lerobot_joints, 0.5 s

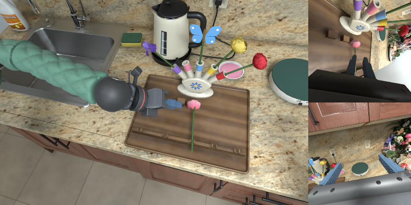R joints 28 46 39 138 -123 89 10, 537 -553 353, 100 2 -7, 3 -100 7, 110. L joints 94 35 -85 133 56 -58 -63, 600 -109 115, 46 -64 -62, -6 -72 69, 20. Torso joints 546. Camera 296 -197 631, 48 25 -84, 36 -93 -7
{"right_j1.pos": 28.0, "right_j2.pos": 46.1, "right_j3.pos": 39.0, "right_j4.pos": 138.3, "right_j5.pos": -122.7, "right_j6.pos": 89.2, "right_j7.pos": 10.3, "right_grip.pos": 100, "left_j1.pos": 93.6, "left_j2.pos": 35.3, "left_j3.pos": -85.3, "left_j4.pos": 133.3, "left_j5.pos": 56.4, "left_j6.pos": -57.7, "left_j7.pos": -62.8, "left_grip.pos": 18, "t1.pos": 546.2}

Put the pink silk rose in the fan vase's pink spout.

{"right_j1.pos": 28.2, "right_j2.pos": 46.3, "right_j3.pos": 38.9, "right_j4.pos": 138.3, "right_j5.pos": -122.6, "right_j6.pos": 89.3, "right_j7.pos": 10.5, "right_grip.pos": 100, "left_j1.pos": 91.7, "left_j2.pos": 33.8, "left_j3.pos": -85.4, "left_j4.pos": 127.0, "left_j5.pos": 77.7, "left_j6.pos": -51.3, "left_j7.pos": -69.2, "left_grip.pos": 18, "t1.pos": 544.7}
